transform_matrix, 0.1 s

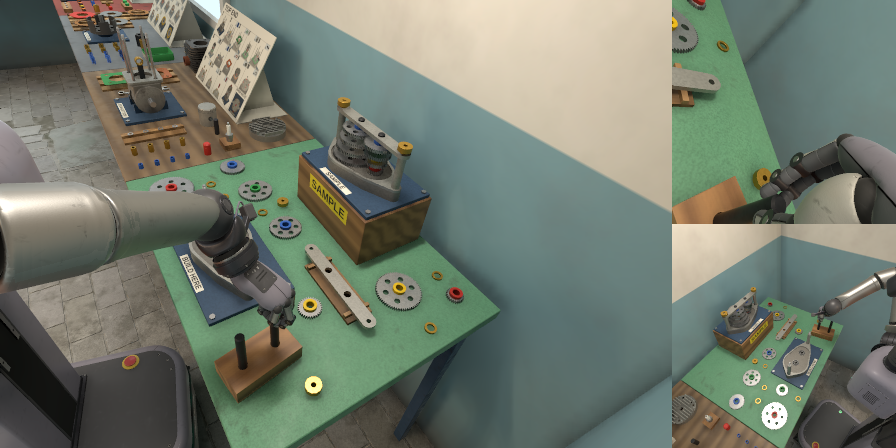R 438 -219 115, 0 0 -100, 70 -72 0, 7, tips 13 29 104, 20 48 106, 6 49 105, -8 34 49. Base. Camera 369 -567 636, 30 68 -67, 94 -32 10
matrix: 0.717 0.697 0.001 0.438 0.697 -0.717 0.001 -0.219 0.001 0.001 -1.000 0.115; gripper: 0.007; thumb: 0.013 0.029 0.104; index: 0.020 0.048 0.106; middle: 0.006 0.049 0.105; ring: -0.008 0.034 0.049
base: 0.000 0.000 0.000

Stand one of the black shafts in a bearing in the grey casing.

matrix: 0.717 0.697 0.001 0.438 0.697 -0.717 0.001 -0.219 0.001 0.000 -1.000 0.118; gripper: 0.000; thumb: 0.014 0.040 0.100; index: 0.019 0.041 0.104; middle: 0.005 0.043 0.102; ring: -0.008 0.035 0.047
